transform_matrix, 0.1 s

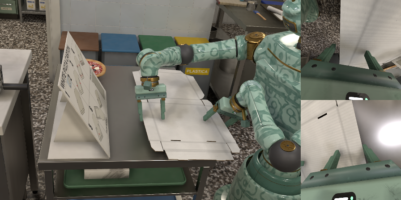R 628 -121 876, -1 37 -93, 96 -26 -11, 71. L 371 -65 850, 22 -46 -86, 91 -23 35, 90. Base. Camera 1110 814 1578, -38 -77 -51, -92 39 10
right matrix: 0.278 0.960 -0.009 0.628 0.892 -0.255 0.373 -0.121 0.356 -0.111 -0.928 0.876; gripper: 0.071
left matrix: 0.355 0.909 0.217 0.371 0.860 -0.226 -0.457 -0.065 -0.366 0.349 -0.863 0.850; gripper: 0.090
base: 0.000 0.000 0.000

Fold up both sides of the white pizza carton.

right matrix: 0.288 0.957 -0.034 0.619 0.890 -0.254 0.377 -0.119 0.353 -0.139 -0.925 0.875; gripper: 0.070
left matrix: 0.355 0.909 0.217 0.377 0.860 -0.227 -0.457 -0.067 -0.367 0.349 -0.862 0.848; gripper: 0.070
